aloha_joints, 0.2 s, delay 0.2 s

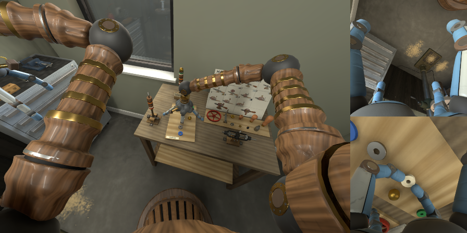R joints 31 93 -119 97 90 -60 81, 676 -128 16, 0 0 -100, 97 -26 0, 25, tips 0 -24 163, 144 0 160, 0 21 163, -142 0 161. L joints -20 103 70 116 -107 -101 -44, 489 532 427, 5 1 -100, -56 -83 -4, 195, tips 0 110 179, 110 0 179, 0 -110 179, -110 0 179. Torso joints 304. Camera 113 -8 762, 61 -7 -79, -10 -99 0
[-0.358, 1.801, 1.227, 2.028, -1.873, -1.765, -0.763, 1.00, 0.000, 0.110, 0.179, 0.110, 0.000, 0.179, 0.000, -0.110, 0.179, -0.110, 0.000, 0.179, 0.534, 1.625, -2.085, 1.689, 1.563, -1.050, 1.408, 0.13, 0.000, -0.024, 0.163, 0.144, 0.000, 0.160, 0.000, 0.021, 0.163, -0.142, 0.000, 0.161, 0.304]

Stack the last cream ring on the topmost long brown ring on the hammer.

[-0.357, 1.800, 1.228, 2.028, -1.872, -1.765, -0.763, 1.00, 0.000, 0.110, 0.179, 0.110, 0.000, 0.179, 0.000, -0.110, 0.179, -0.110, 0.000, 0.179, 0.533, 1.642, -2.086, 1.698, 1.577, -1.047, 1.410, 0.05, 0.000, -0.020, 0.161, 0.140, 0.000, 0.163, 0.000, 0.015, 0.160, -0.140, 0.000, 0.163, 0.304]
